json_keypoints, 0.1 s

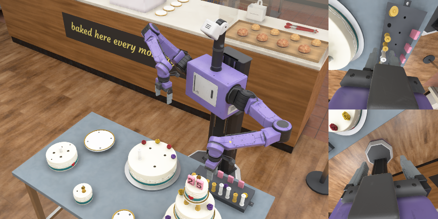R 335 -129 1006, 0 0 -100, 0 -100 0, 94. L 444 391 871, 1 -1 -100, -95 -30 -1, 35. Base. Camera 1371 1135 2202, -50 -61 -62, -78 63 1
{"right": {"points": [334.6, -129.4, 1125.8, 334.5, -72.3, 1005.9, 334.6, -186.3, 1005.8]}, "left": {"points": [443.0, 392.1, 990.7, 418.0, 382.8, 870.6, 470.1, 399.1, 870.9]}, "base": [0.0, 0.0, 0.000]}

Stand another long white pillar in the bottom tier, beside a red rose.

{"right": {"points": [334.5, -129.5, 1125.8, 334.5, -72.4, 1005.8, 334.6, -186.4, 1005.8]}, "left": {"points": [421.1, 435.2, 982.5, 395.4, 426.7, 862.5, 447.5, 443.0, 862.6]}, "base": [-0.1, 0.0, 0.000]}
